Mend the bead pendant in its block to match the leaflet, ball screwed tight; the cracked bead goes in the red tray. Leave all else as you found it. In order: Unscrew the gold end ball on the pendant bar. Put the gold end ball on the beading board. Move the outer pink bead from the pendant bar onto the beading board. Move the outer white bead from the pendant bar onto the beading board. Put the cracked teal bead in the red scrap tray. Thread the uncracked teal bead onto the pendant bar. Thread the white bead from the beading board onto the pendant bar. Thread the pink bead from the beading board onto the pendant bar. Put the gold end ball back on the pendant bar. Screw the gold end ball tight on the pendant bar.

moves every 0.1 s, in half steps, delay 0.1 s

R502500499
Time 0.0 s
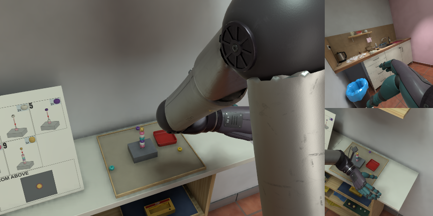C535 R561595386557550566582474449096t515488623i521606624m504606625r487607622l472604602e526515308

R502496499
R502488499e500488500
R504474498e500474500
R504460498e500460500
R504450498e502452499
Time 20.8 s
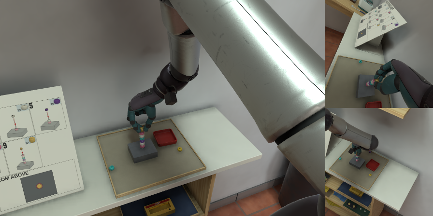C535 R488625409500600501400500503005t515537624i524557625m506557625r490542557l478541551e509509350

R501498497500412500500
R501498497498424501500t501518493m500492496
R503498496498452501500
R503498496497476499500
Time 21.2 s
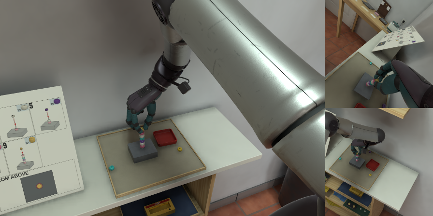C535 R488625409500600501412500453004t515537624i524557625m506556625r490542556l478541551e510518355

hold
hold
hold
R499500498501478502500
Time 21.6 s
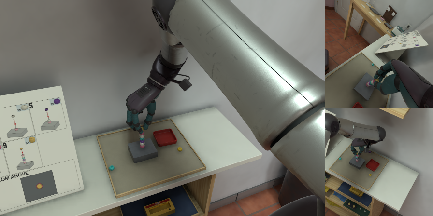C535 R488625409500600500415500448004t515537624i524557625m506556625r489542556l478541551e510521356

R500500500501456502500t501512496i499494497m500495498
R500500500500448500500t500504499i500498499m500498499
R501498497500458500500t500499500i500501500m500501500
R501498497500476500500t500497500i500503500m500503500
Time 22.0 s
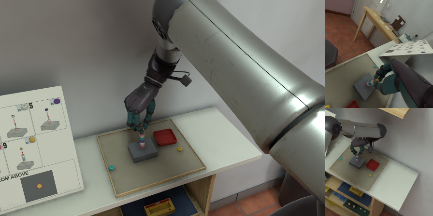C535 R488625409500600500429500430006t515536625i524557625m506557625r489542556l478541551e510525357

Rt500496500i500505500m500505500
Rt500493500i500508500m500508500r500500503l500500503
Ri500506500r500499504l500499503
Rt500497500i500503500m500503500r500498507l501498506
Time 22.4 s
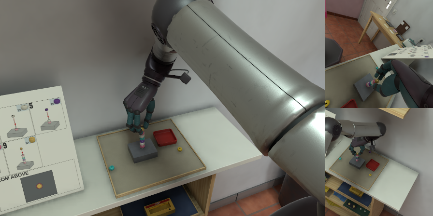C535 R488625409500600500434500425018t515530625i524563625m506563625r490542558l478541552e509527358

R502500499500506500500r500499504l500499503
R502500499500532500500r500501504
R504498498500564500500r500500502l500500502
R503498496500596500500r500500502
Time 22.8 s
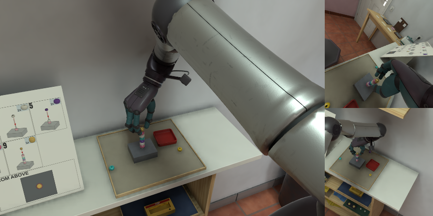C535 R488625409500600500427500432021t515529625i524565625m506565625r490541563l478540556e510526357

R503498496500618500500
R503498496500630500500r500500501l501500502
R504498496500634500500r500499501
R504498494502634499500
